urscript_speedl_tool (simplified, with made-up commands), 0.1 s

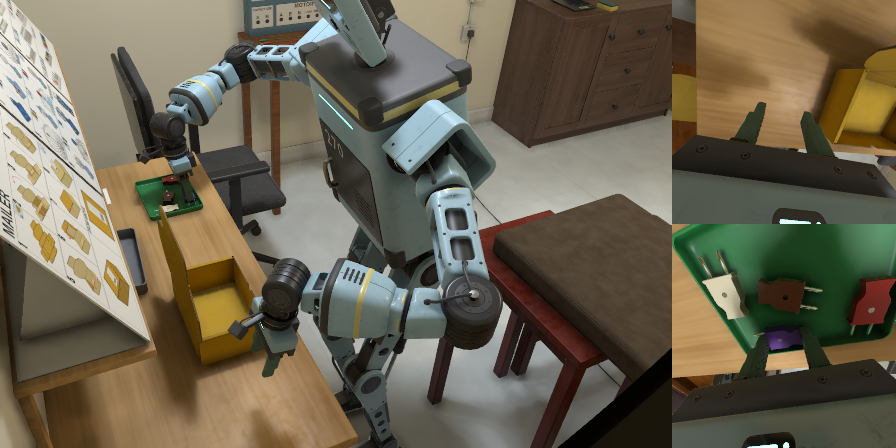R -376 1039 1487, 17 98 -6, -41 13 90, 44. L -96 940 801, -22 97 5, -43 -14 89, 50. Base. Camera 1883, 3 61 80, 100 -5 0

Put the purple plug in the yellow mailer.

right: speedl(in_tool([-0.006, -0.012, -0.070, 0.00, 0.00, 0.00]), a=5)
right: rq_move(176)
left: speedl(in_tool([0.000, 0.000, 0.000, 0.00, 0.00, 0.00]), a=5)
left: rq_move(139)
set_base([0.000, 0.000, 0.00])
